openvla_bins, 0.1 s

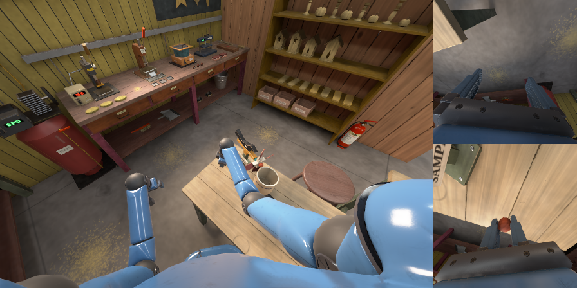R 38 127 941, -7 55 83, -23 80 -55, 26. L -351 248 797, -9 41 91, -93 29 -22, 94. Base. Camera 877, 0 -65 -76

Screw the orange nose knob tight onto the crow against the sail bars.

135 123 113 138 117 124 46 128 128 128 128 128 128 255 128 128 128
